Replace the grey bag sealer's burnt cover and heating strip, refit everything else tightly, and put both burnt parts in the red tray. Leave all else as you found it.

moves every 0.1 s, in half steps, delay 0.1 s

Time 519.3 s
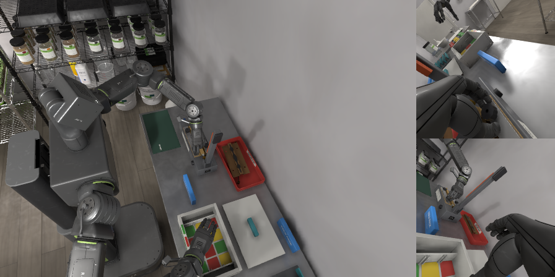C554 R510737310517589542535455582080t513489603i518589604m503589605r489590602l476588586e430713239 L502764421500600502471498596031t513483604i520439605m505438605r492466555l482467550e436697477

L497496497498406499500e487440502
L494498495497408500500e485492508
L495498496497404500500e484544513
L500496500497412497500t500496500i500504500m500503500
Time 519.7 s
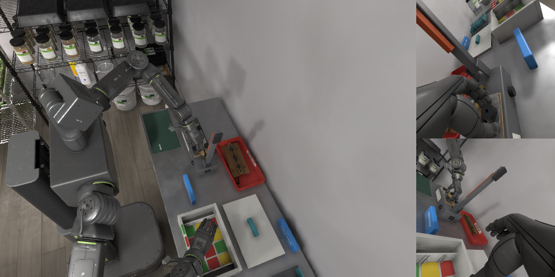C554 R510737309517589542535455582080t513489603i518589604m503589605r489590602l476588586e430713239 L501764421499600501423498564031t513483604i520439605m505439605r492466555l482467550e433687479

L503496503498440496500t500491500i500509500m500509500
L503496503t500498500i500501500m500501500
Lt501491498i499503499m500503499r500500499l500500499
L499498502501498498500t502483494i498507497m499507497r500500497l500500498
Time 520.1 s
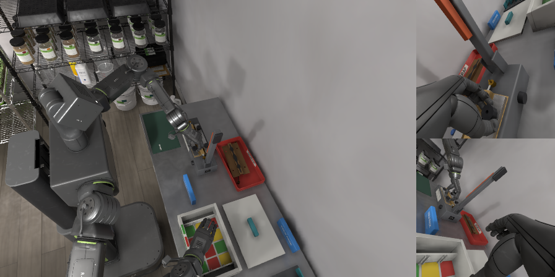C554 R510737309517589541535455582080t513489603i518589604m503589605r489590602l476588586e430713239 L502764421499600500404500529021t513477604i520444605m506443605r492466555l482467550e431694480

Lt503472489i498514496m499514495l501500498
Ll501500498
Li499514496m500511496r500500498l501500498
Lr500500498l500500498
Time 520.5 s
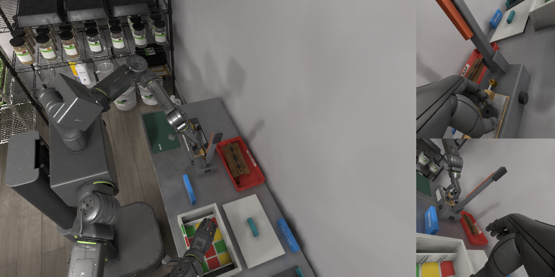C554 R510737309517589542535455582080t513489603i518589604m503589605r489590602l476588586e430713239 L502764421500600500404500529017t513474604i520445605m505445604r492466552l483467547e431695480

Lr500500498l500500498
L497500500r500500498l500500498
hold
Lr500500498l500500498
hold
hold
Lr499499499l500499499
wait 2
L497500500500534503500t504468484i497517494m499514494r500499499l500499499
